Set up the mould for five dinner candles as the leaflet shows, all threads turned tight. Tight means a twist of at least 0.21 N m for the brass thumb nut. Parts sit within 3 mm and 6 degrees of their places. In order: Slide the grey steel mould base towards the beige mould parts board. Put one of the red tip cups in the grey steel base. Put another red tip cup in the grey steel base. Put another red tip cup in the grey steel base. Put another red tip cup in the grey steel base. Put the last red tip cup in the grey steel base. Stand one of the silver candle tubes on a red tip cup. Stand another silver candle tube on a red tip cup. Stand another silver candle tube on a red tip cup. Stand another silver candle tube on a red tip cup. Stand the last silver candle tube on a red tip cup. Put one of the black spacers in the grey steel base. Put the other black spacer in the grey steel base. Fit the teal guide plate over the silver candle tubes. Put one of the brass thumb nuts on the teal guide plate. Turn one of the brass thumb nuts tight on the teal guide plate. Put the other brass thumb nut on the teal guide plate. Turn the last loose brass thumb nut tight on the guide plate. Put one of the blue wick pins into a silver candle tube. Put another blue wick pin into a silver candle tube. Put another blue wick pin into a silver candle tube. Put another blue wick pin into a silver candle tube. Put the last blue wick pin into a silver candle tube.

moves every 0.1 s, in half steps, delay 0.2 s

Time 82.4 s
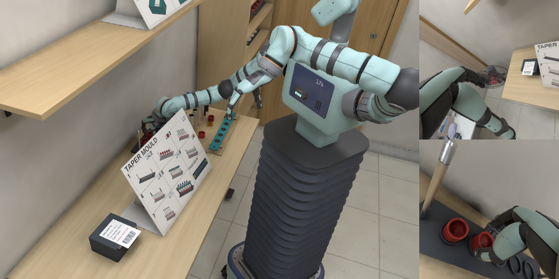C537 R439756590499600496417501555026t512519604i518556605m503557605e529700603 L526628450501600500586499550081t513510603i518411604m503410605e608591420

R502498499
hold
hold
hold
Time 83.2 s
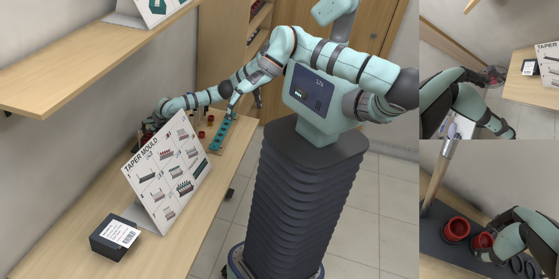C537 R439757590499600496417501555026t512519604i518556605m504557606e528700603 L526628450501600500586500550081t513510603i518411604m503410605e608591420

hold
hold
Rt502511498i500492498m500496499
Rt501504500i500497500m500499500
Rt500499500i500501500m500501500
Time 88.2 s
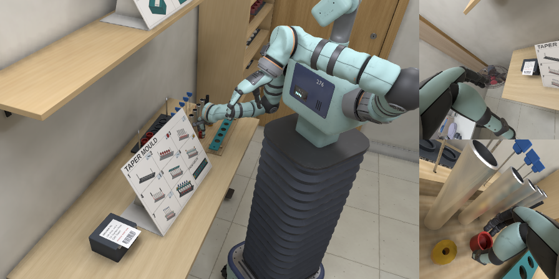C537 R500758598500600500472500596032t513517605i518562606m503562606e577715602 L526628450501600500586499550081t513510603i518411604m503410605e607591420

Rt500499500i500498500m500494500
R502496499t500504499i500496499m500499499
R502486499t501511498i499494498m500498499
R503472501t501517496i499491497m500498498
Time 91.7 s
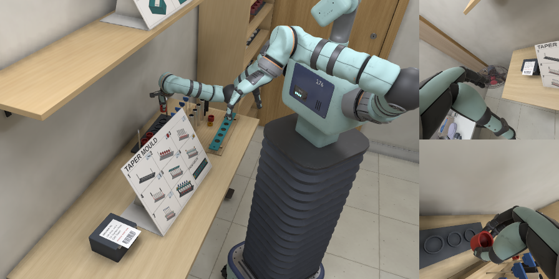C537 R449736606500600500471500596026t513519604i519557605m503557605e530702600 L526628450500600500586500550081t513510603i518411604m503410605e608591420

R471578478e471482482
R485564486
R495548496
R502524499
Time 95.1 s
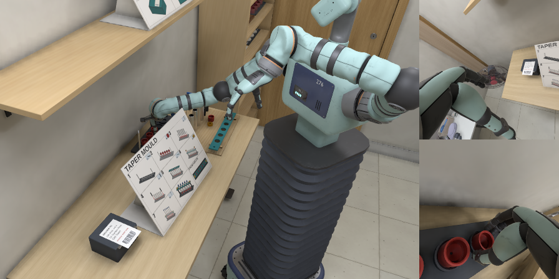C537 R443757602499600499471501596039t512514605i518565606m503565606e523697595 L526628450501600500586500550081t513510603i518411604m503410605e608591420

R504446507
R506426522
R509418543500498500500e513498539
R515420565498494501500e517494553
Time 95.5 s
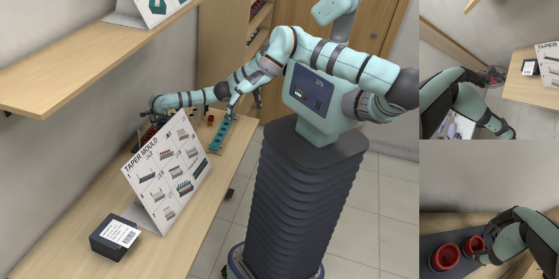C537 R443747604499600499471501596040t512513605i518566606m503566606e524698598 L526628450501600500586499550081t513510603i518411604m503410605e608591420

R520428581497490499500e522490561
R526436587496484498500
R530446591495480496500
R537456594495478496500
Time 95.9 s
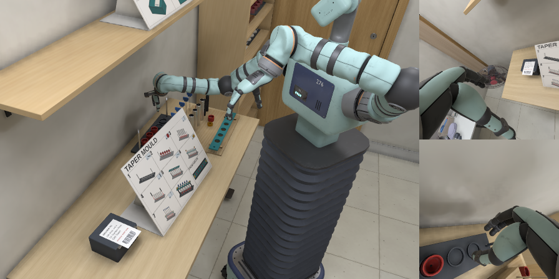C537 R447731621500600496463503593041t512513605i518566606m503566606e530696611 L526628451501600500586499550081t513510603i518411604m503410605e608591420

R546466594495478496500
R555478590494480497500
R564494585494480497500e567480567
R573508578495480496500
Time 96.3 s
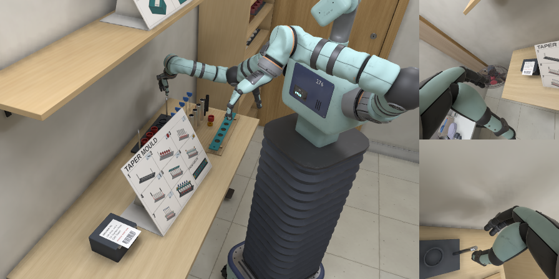C537 R457724642504600492449509585041t512513605i518566606m503566606e541693627 L526628451501600500586499550081t513510603i518411604m503410605e608591420

R580526565495482496500
R582542549495482496500
R584556532497484495500
R582564517497486495500
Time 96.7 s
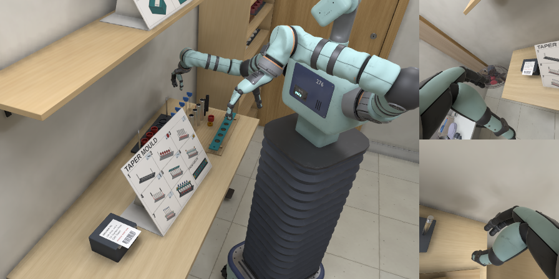C537 R476732658509599489435514575041t512513605i518566606m503566606e559691638 L526628451501600500586500550081t513510603i518411604m503410605e608591420

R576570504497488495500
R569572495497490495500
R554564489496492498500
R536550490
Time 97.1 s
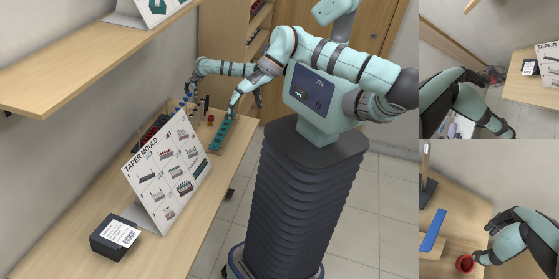C537 R490746659513598488430518569041t512513605i518566606m503566606e575694637 L526628451501600500586500550081t513510603i518411604m503410605e608591420

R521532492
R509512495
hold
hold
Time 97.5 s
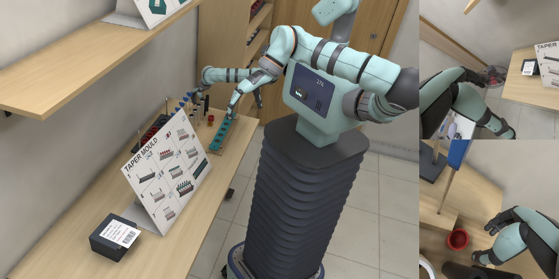C537 R495755657513598487429519568041t512513605i518566606m503566606e579696635 L526628451500600500586500550081t513510603i518411604m503410605e607591420

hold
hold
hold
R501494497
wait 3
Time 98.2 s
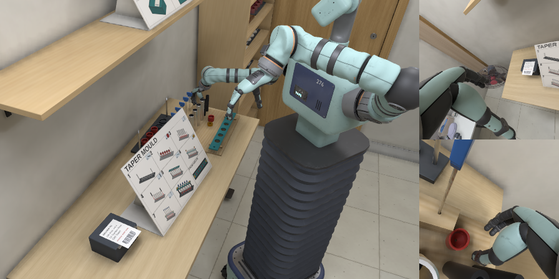C537 R495754657513598487429519568041t512513605i518566606m503566606e579696635 L526628451501600500586500550081t513510603i518411604m503410605e607591420

R487484494500506500500
R474472487500510500500
R480480474
R492496463
R508510463502496499500
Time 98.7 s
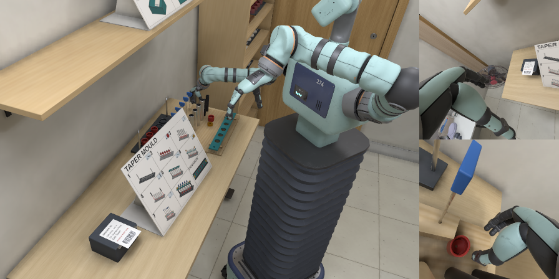C537 R492751655513598486432519571041t512513605i518566606m503566606e575697634 L526628451500600500586500550081t513510603i518411604m503410605e607591420

R518516468500490500500
R515510482
R506500494500498500500
hold
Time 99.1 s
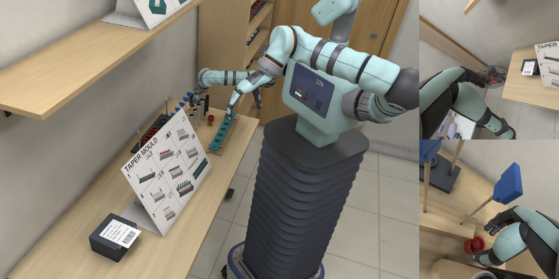C537 R493754648514598487429519568041t512513605i518566606m503566606e578699632 L526628450501600500586500550081t513510603i518411604m503410605e607591420

hold
hold
hold
R503504501
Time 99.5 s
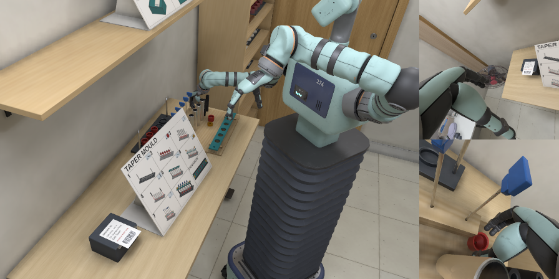C537 R493754648514598487429519568041t512513605i518566606m503566606e578699632 L526628451501600500586500550081t513510603i518411604m503410605e607591420

R503510501
R502510499
R502510499t500503500i500496500m500496500
R502506499t500506500i500494500m500494500
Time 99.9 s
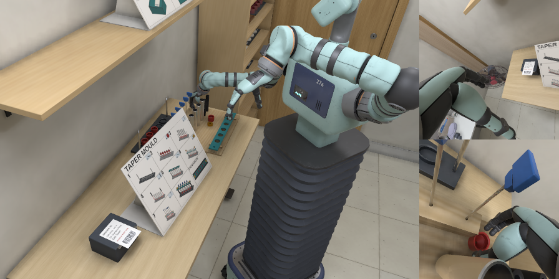C537 R493756648514598487429519568041t512513605i518566606m503566606e578699632 L526628451500600500586500550081t513510603i518411604m503410605e607591420

R501502497i500494500
Rt500505500i500493500m500494500
Rt500505500i500493500m500494500
R502496499t500499500i500499500m500494500
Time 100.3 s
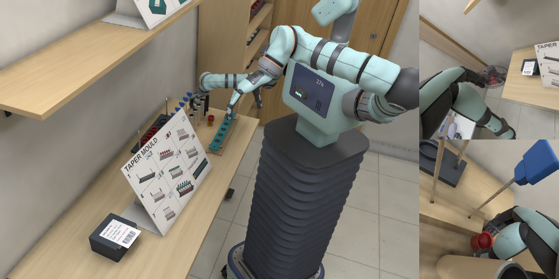C537 R493758648514598487429519568031t512517605i518560606m503561606e577699631 L526628451501600500586500550081t513510603i518411604m503410605e607591420

R502494499t500502499i500496499m500499499
R502484499t501509498i500494498m500499498
R502472499t501515497i499491498m500498498
R503462501t501513498i499493498
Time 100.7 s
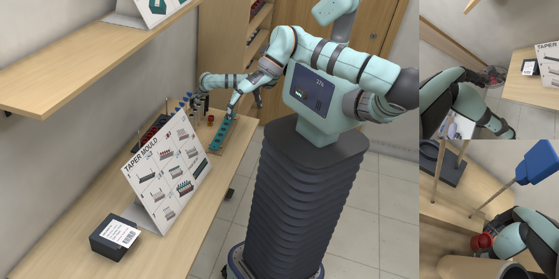C537 R493757648514598487429519568029t512516605i518558606m503557606e577699632 L526628451501600500586500550081t513510603i518411604m503410605e607591420

R502460499i499492498m501497499
R502472499
hold
Ri500491498
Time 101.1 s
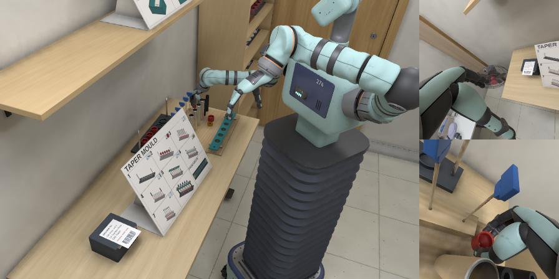C537 R493751648514598487429519568027t512519605i518558606m503558605e578698633 L526628451501600500586500550081t513510603i518411604m503410605e607591420

Rm500496499
R502492499t501512497
R500472500
R498446501t502513497
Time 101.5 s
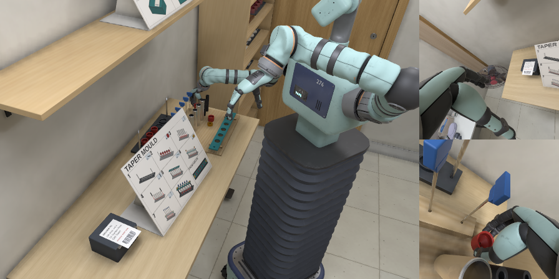C537 R493750648514598487429519568026t512518605i518557606m504558605e578698633 L526628451501600500586500550081t513510603i518411604m503410605e607591420

R494420501498500501500i499490497
R486402504499498503500
R472396503499500503500t501514497m500495499
R460400498498502504500
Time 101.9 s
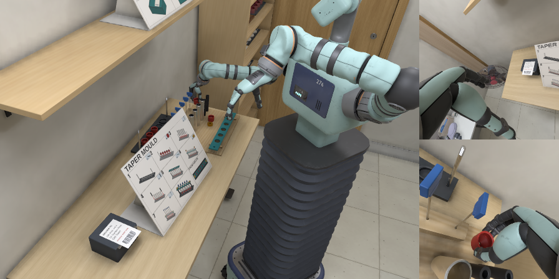C537 R492737649513598487429519568026t513519604i518557606m503558605e577693638 L526628451501600500586500550081t513510603i518411604m503410605e607591420

R444414487498504504500
R428432473500508504500
R420462454500512504500
R419492441499518505500
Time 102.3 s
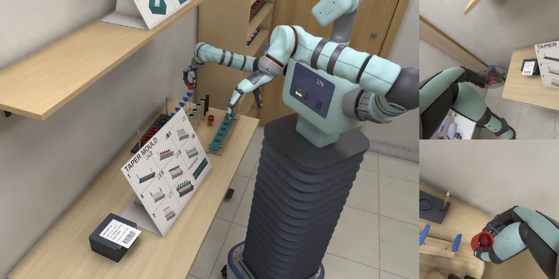C537 R481717647510598485430517569026t512519604i518557606m503557605e563687641 L526628451500600500586500550081t513510603i518411604m503410605e607591420

R425518435499524505500
R434540432500528504500
R444556433501532506500
R451568436500534507500
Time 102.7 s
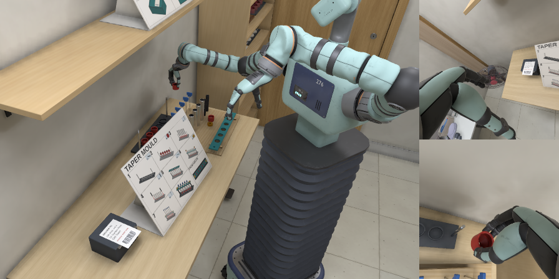C537 R461719632504599484443516581026t512519604i518557606m503557605e545689633 L525628450501600500586500550081t513510603i518411604m503410605e608591420

R458578441500536507500
R466586446500534504500
R474590455502522503500
R482588466501510502500
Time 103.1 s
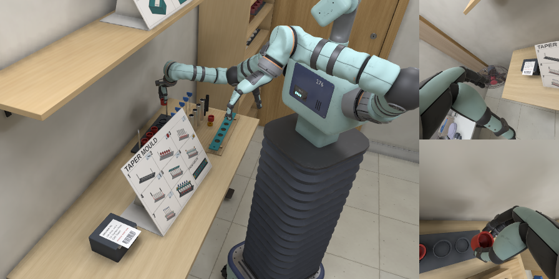C537 R451734620497599484464514592026t512519604i518557606m503557605e534696618 L526628450501600500586500550081t513510603i518411604m503410605e608591420

R493572481499504503500
R501552490
R504526495
R504506500
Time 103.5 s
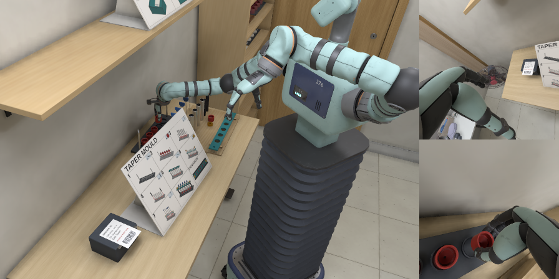C537 R447752614494599485471513595026t512519604i518557606m503557605e530697611 L525628450501600500586499550081t513510603i518411604m503410605e608591420

hold
hold
R502496499502500496500
R502496499503500494500
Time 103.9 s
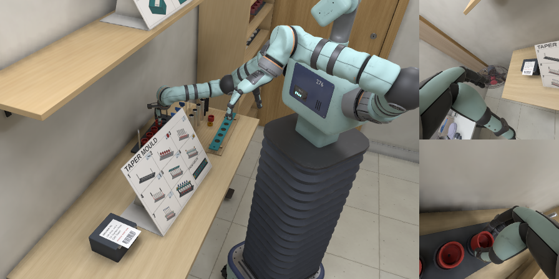C537 R447754614494599485471513595026t512519604i518557606m503557605e530698610 L526628451500600500586500550081t513510603i518411604m503410605e608591420

R502500499502500496500
R503506498502500499500e494494501
R503506498e496496500
R503504501
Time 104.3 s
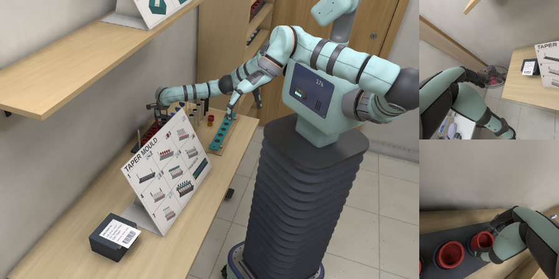C537 R447755614497599487471512595026t512519604i518557606m503557605e529697610 L525628450501600500586499550081t513510603i518411604m503410605e608591420

R503504501
R503502498
R503500498
hold
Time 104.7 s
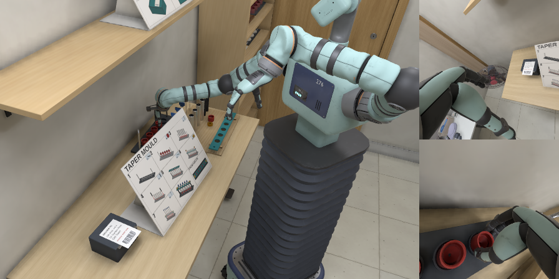C537 R447757614497599487471512595026t512519604i518557606m503557605e528697609 L526628451501600500586500550081t513510603i518411604m503410605e608591420

R502498499
hold
hold
Rt502511498i499492498m500497499
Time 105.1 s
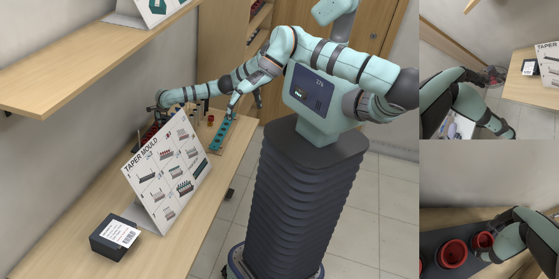C537 R447757614497599487471512595026t512519604i518557605m503557605e528697609 L526628450500600500586500550081t513510603i518411604m503410605e608591420

Rt501504500i500497500m500499500
Rt500499500i500501500m500501500
Rt500499500i500501500m500502500
Rt500498500i500502500m500502500
Rt500498500i500502500m500503500
Rt500495500i500507500m500507500
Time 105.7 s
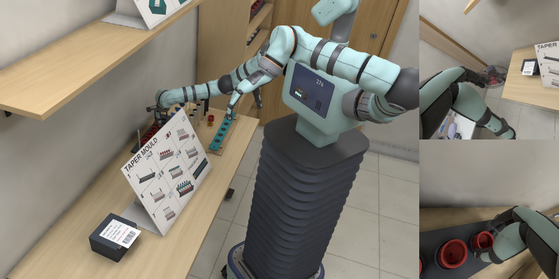C537 R447757614497599487471512595030t512516605i518559606m503559605e528697609 L526628450501600500586499550081t513510603i518411604m503410605e608591420

Rt500496500m501508500
Rt500498500m501508500
Rm500503500
R503492501
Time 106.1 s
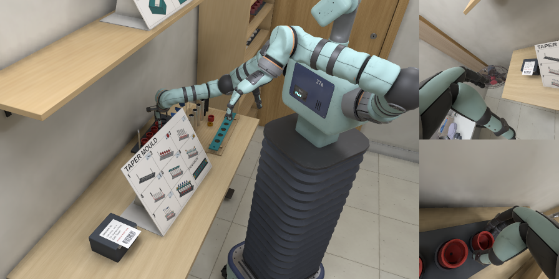C537 R447757614497599487471512595041t512513605i518565606m504566605e528697609 L526628450501600500586499550081t513510603i518411604m503410605e608591420

R504476500m500499500
R503458498
R506436499
R513416502
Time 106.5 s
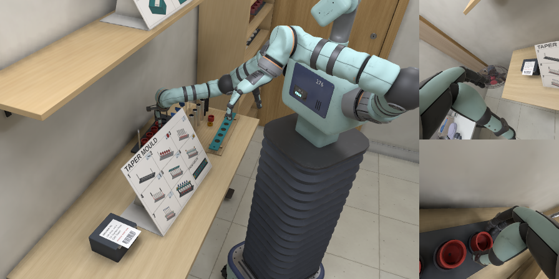C537 R447754614497599487471512595041t512513605i518566606m503567605e529697610 L525628451501600500586499550081t513510603i518411604m503410605e608591420

R527406507e520502523
R544404511e528506523
R562412515502498499500
R576424518502494499500
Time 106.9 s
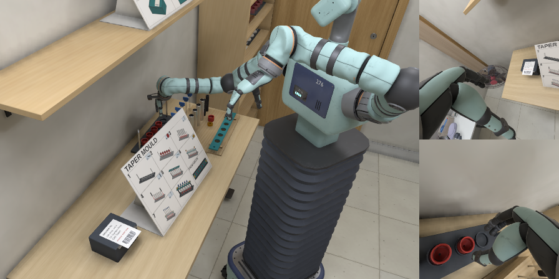C537 R453734616497599487471512595041t512513605i518566606m504567605e534698615 L526628450501600500586499550081t513510603i518411604m503410605e608591420

R588440523503490498500
R594454526505486497500e570520524
R599466526507486496500e579514528
R601476526508486498500e588510527
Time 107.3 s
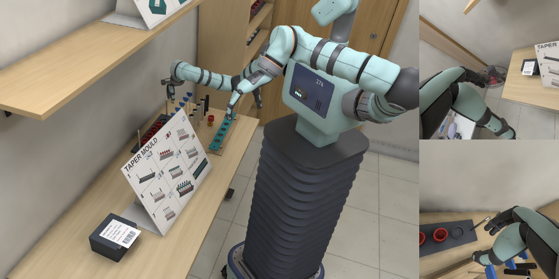C537 R468721620497599489465510593041t512513605i518566606m504567605e548703619 L526628450501600500586499550081t513510603i518411604m503410605e608591420

R604484527508488498500e596504529
R605494529508492498500e603496530
R604508527505496497500e611486528
R600522527505498497500e616474527
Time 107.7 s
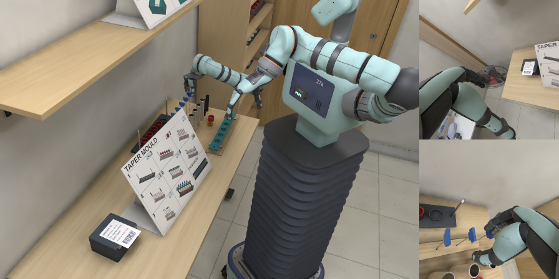C537 R490717626499600494456505590041t512513605i518566606m504566605e570703626 L526628451501600500586499550081t513510603i518411604m503410605e607591420

R583540523506500499500e605468522
R561558517504502500500e584472513
R535576512503502498500e552480506
R515592505e526490501
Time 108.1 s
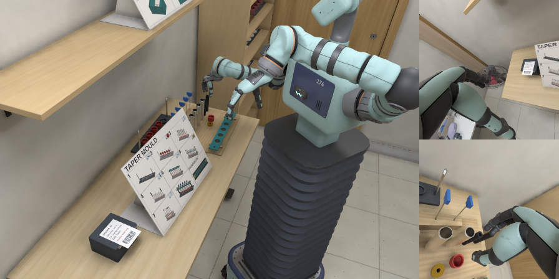C537 R510724632499600499455501589041t512513605i518566606m504567605e593697631 L526628451500600500586500550081t513510603i518411604m503410605e607591420

R503596501e509498499
R497590499
R497568499
R500546500
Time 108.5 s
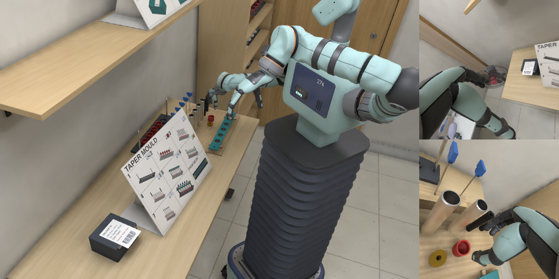C537 R513745634501600500456500590041t512513605i518566606m504566605e595696631 L526628451500600500586500550081t513510603i518411604m503410605e607591420

R502522499
hold
R502496499
hold
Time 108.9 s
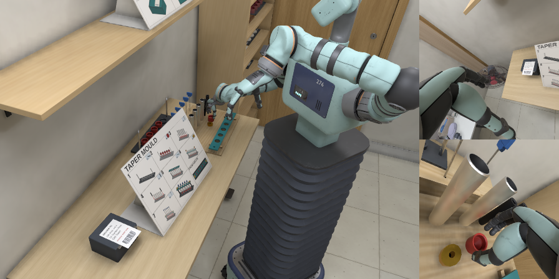C537 R512754634501600500456500590041t512513605i518566606m504566605e595698630 L526628451500600500586500550081t513510603i518411604m503410605e607591420

R500498500
R500502500
R498508501501498502500
R500510500
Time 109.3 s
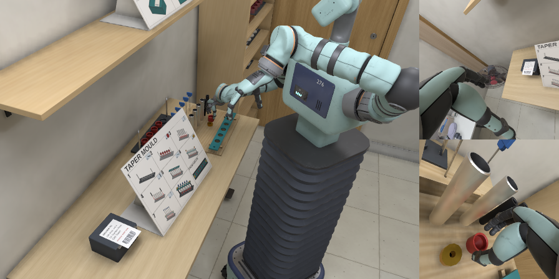C537 R512755634501600500456500590041t512513605i518566606m504566605e594698630 L526628451500600500586500550081t513510603i518411604m503410605e607591420

R502510499t501503500i500496500m500497500
R502506499t501505500i500494500m500495500
R500502500t500505500i500494500m500495500
Rt500505500i500493500m500495500
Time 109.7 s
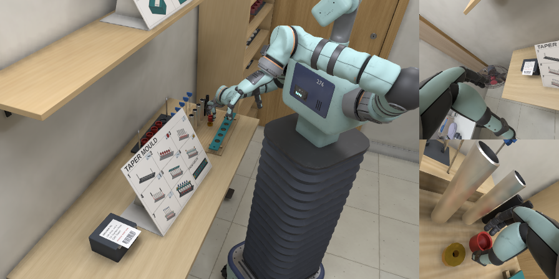C537 R512758634500600500455500589036t513515605i518563606m504564605e594698630 L526628451500600500586500550081t513510603i518411604m503410605e607591420

Rt500505500i500493500m500495500
Rt500502500i500495500m500495500
R502494499t500500499i500499499m500495500
R502484499m500497500e501494506
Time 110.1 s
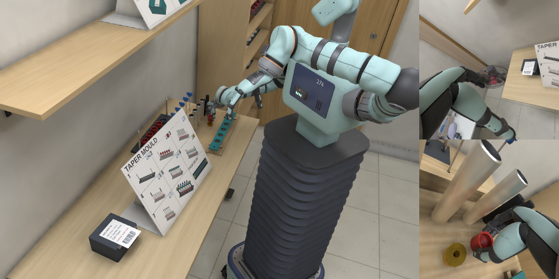C537 R512758634500600500455500589028t512517605i518558606m504558605e594698630 L526628451500600500586500550081t513510603i518411604m503410605e607591420

R502474499t501508498i499493498m500500499e502492508
R502464499t501514498i499490498m500499499
R503460501
R502472499m500497499
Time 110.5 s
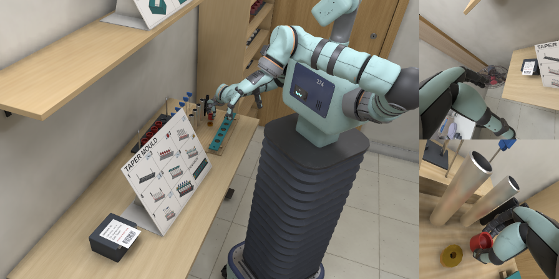C537 R512752634500600500455500589026t512518604i518556606m504558605e595697631 L526628451500600500586500550081t513510603i518411604m503410605e607591420

Ri500490498
hold
Rt501512497
Rt501513497i499490497
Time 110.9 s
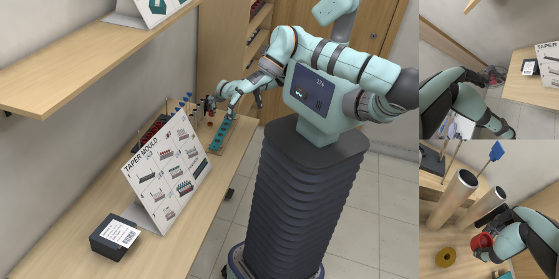C537 R512750634500600500455500589026t512518605i518556606m503557605e595696631 L526628451500600500586500550081t513510603i518411604m503410605e607591420

hold
hold
R500498500t502514497
Ri499489497
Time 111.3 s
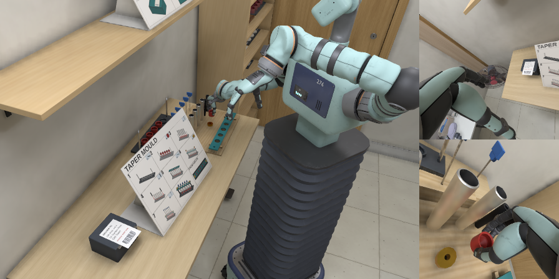C537 R512750634500600500455500589026t512518604i518556606m503557605e595696631 L526628451500600500586500550081t513510603i518411604m503410605e607591420

Rm500496499
hold
hold
R502472499t501515497
R502444499i500488497e503494505
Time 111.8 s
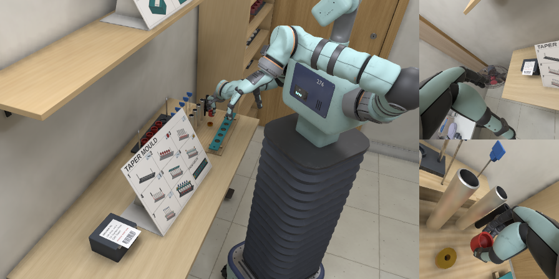C537 R512750634500600500455500589026t512518605i518556606m503557605e595696631 L526628451500600500586500550081t513510603i518411604m503410605e607591420

R497422499e497496506
R492404498e487500505
R486394496500496500500e474504506
R477392497500492500500e460504507
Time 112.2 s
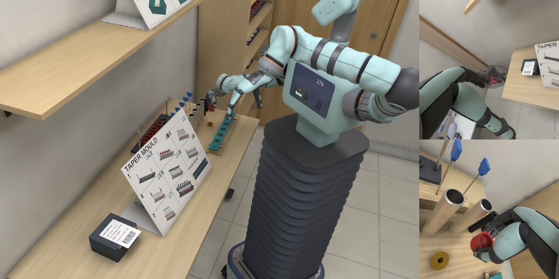C537 R511737634500600500455500589026t512518605i518556606m503557605e594696632 L526628451500600500586500550081t513510603i518411604m503410605e607591420

R466396497500486500500e443502513
R451402496500480500500e426494520
R434416495500480500500e411488522
R418434490500480500500
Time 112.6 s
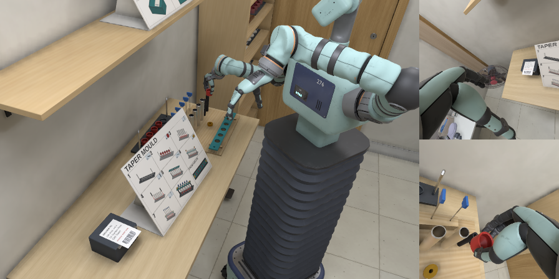C537 R503711633499600500446500584026t512518605i518556606m503557605e582696635 L526628450500600500586500550081t513510603i518411604m503410605e607591420

R405462488501484502500t503516496
R398490488501488502500
R398514488
R402534488
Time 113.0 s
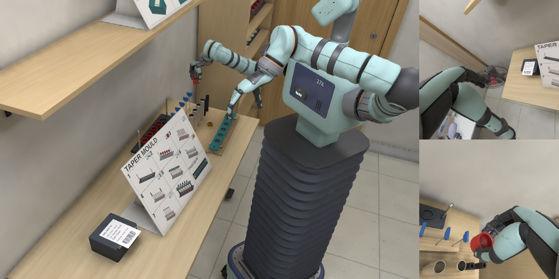C537 R482703631500600500436500577025t512518605i518556606m503557605e560692637 L526628451500600500586500550081t513510603i518411604m503410605e607591420

R411552487499504503500
R420566487500512504500
R432578487500518504500
R446588487500522504500
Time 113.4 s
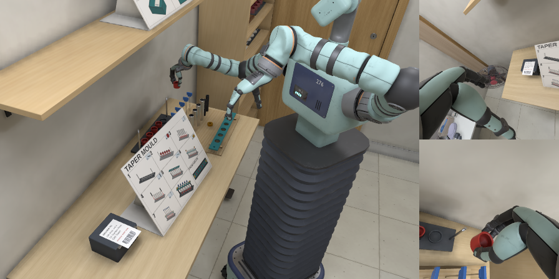C537 R464712629500600499438501578025t513519605i519556606m503557605e545692631 L525628451501600500586500550081t513510603i518411604m503410605e607591420

R463598489502526503500e466516457
R476604491501530502500e470516457
R490602494501530502500
R500596496502528503500
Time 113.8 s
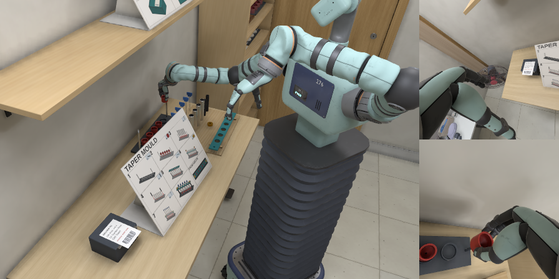C537 R452733626499600500453500588025t513519605i519556606m503557605e536695621 L525628450501600500586500550081t513510603i518411604m503410605e608591420

R502576496502520503500
R503554498501514502500
R505528497
hold
